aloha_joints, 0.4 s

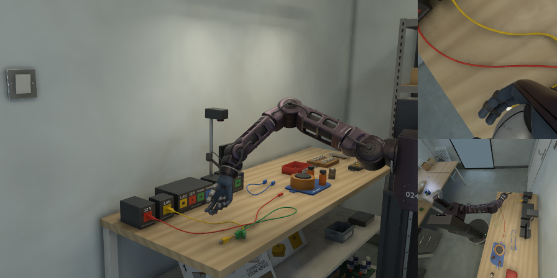R joints 30 116 -63 95 -46 27 -43, 373 -579 119, 96 3 -29, -29 -11 -95, 24, tips 12 21 104, 20 57 105, 6 57 105, -8 33 55, -18 33 50. Torso joints 572. Base. Camera 1422 39 574, -84 -50 -20, -51 86 1
[0.528, 2.020, -1.102, 1.658, -0.799, 0.464, -0.744, 0.29, 0.012, 0.021, 0.104, 0.020, 0.057, 0.105, 0.006, 0.057, 0.105, -0.008, 0.033, 0.055, -0.018, 0.033, 0.050, 0.572, 0.000, 0.000, 0.000]

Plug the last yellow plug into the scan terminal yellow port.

[0.281, 2.085, -0.869, 1.684, -1.044, 0.702, -0.797, 0.29, 0.013, 0.021, 0.104, 0.020, 0.057, 0.105, 0.006, 0.057, 0.105, -0.008, 0.034, 0.054, -0.018, 0.033, 0.049, 0.572, 0.000, 0.000, 0.000]
